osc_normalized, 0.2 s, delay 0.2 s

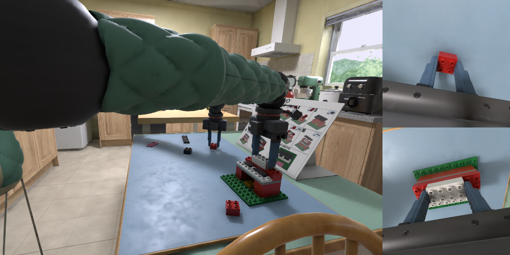R 919 193 102, 1 1 -100, 44 -90 0, 63. L 774 515 33, 0 0 -100, 99 -16 0, 31. Camera 761 -355 309, -11 97 -22, 99 12 3

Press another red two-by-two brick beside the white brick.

[0.001, 0.000, 0.005, 0.000, 0.000, 0.000, 0.04, 0.000, 0.000, 0.000, -0.002, 0.003, 0.000, 0.62]
